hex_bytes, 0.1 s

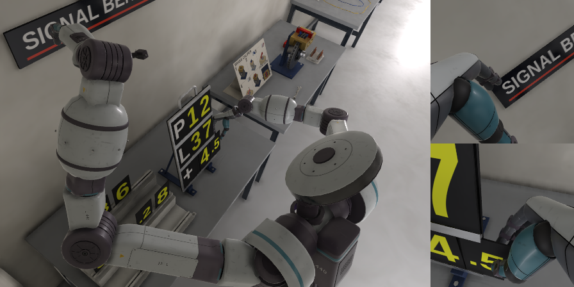R 168 1342 1170, -11 88 -46, -80 19 57, 26, tips 21 35 153, 30 81 155, 6 82 154. L -305 549 702, -34 87 36, 59 50 -64, 119, tips 21 14 152, 30 -130 154, 6 -130 154. Camera 1511, 9 77 63, 99 -11 0

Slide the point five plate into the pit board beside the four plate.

76286481481E7F37ECC83800800800800800800800800800800800800800800800000800800800800800800800800800
